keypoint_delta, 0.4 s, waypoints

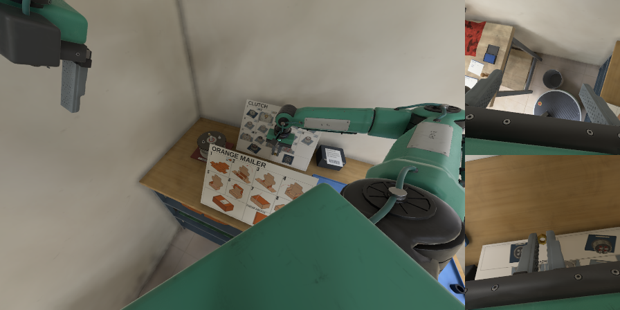R 209 562 504, 1 100 0, -93 1 38, 12. L -250 95 153, -56 80 -21, 25 40 88, 110. Base. Head -30 49. Camera 714, 0 75 66, 100 0 0

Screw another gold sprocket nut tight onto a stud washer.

R357500548496500517502500486 L500500500 B500500500 E501500
